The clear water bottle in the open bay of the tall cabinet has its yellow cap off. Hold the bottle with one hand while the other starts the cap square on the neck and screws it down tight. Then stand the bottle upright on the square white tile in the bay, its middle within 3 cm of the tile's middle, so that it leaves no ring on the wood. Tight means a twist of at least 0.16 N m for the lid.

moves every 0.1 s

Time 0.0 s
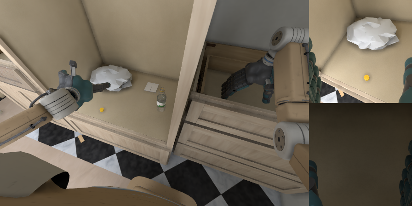C551 R612617357500600500405500533156t500404681i543593684m514593684r486593684l457593684e598579280 L419608365479550584597522511156t500597680i543407683m514407683r486407683l457407683e370581255

R500498498 L500498499t500499500i500501500m500501500r500501500l500501500
R501489501504502502500t500506500i500494500m500494500r500494500l500494500 L500501503t500494500i500506500m500506500r500506500l500506500
R501474505510505505500t500511500i500489500m500489500r500489500l500489500 L500506508498499500500t500488500i500512500m500512500r500512500l500512500
R500459506515507509500t500511500i500489500m500489500r500489500l500489500 L502511514496498500500t500488500i500512500m500512500r500512500l500512500
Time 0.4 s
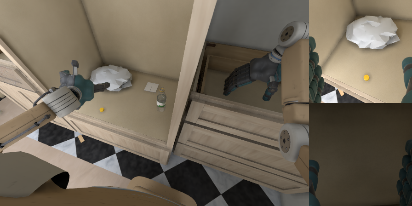C551 R612610359495599510407492537148t500411682i543585684m514585684r486585684l457585684e600579278 L419610368478552583597522512148t500589681i543415684m514415684r486415684l457415684e372584256

R497447504518507512500t500510499i500489500m500489500r500489500l500489500 L506515518495498500500t500489500i500511500m500511500r500511500l500511500
R493440499518506513500t500509499i500489500m500489500r500489500l500489500 L512519519494500499500t500490499i500511500m500511500r500511500l500511500
R487437492517504514500t500510499i500489499m500489499r500489499l500489499 L518520519493501499500t500490499i500511500m500511500r500511500l500511500
R481439484514501514500t500510499i500490499m500490499r500490499l500490499 L523520518493502498500t500490500i500511500m500511500r500511500l500511500
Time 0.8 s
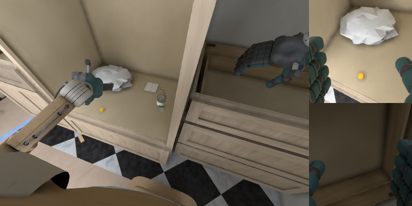C551 R607584358479591536415465538124t500422681i543572684m514572684r486572684l457572684e613576271 L425620377479560577597522509123t500577681i543428684m514428684r486428684l457428684e386599262

R477443477511499513500t500510500i500489500m500489500r500489500l500489500 L528519516493504497500t500489500i500511500m500511500r500511500l500511500
R473448470508498512500t500511500i500489500m500489500r500489500l500489500 L530517514493505497500t500489500i500511500m500511500r500511500l500511500
R469454463506496512500t500511500i500495500m500495500r500495500l500495500 L532515513493506497500t500489500i500511500m500511500r500511500l500511500
R467461458503494511500t500509500i500495500m500495500r500495500l500495500 L535513511494506497500t500489500i500511500m500511500r500511500l500511500
